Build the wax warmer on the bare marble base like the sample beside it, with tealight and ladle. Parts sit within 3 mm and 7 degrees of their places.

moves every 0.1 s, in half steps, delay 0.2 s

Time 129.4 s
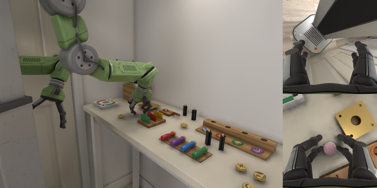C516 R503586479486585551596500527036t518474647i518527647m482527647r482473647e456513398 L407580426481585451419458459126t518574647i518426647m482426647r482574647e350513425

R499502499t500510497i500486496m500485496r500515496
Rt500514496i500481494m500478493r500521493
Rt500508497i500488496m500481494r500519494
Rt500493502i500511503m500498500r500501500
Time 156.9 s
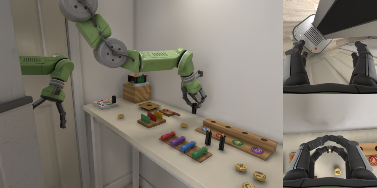C516 R573572463540586530560500420000t518493642i518504641m482512645r482487645e479509410 L407580426481585451419458459126t518574647i518426647m482426647r482574647e350513425

Rt500499500i500501500m500489495r500511496
Rt500492503i500510504m500499500r500501500
Ri500510504
Rt500498501i500503502m500493498r500506498
Rt500511495i500485493m500479491r500520491
Rt500521489i500472483m500468481r500532482
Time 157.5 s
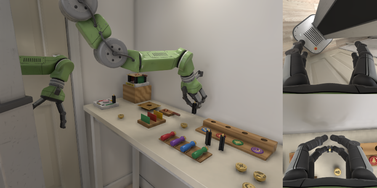C516 R573572463540586530560500420010t518486645i518512645m482514646r482485646e479509410 L407580426481585451419458459126t518574647i518426647m482426647r482574647e350513425

Rt500518490i500475484m500468480r500533481
R494486503500498500500t500512494i500483490m500472484r500529484
R485468507501494499500t500505498i500492497m500481491r500520491
R463462523503484500500t500498501i500502501m500490496r500511496
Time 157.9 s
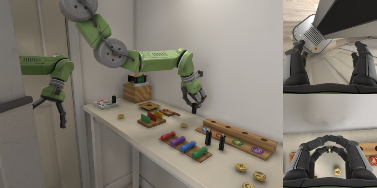C516 R573571463540586530560500420000t518493642i518503641m482512645r482486645e479509410 L407580426481585451419458459126t518574647i518426647m482426647r482574647e350513425

R434474542506472500500t500492503i500510504m500499500r500502500
R413486555506466500500
R404494560507462501500t500499500i500502501m500492497r500508497
R403498562507460501500t500512495i500484493m500479490r500521490
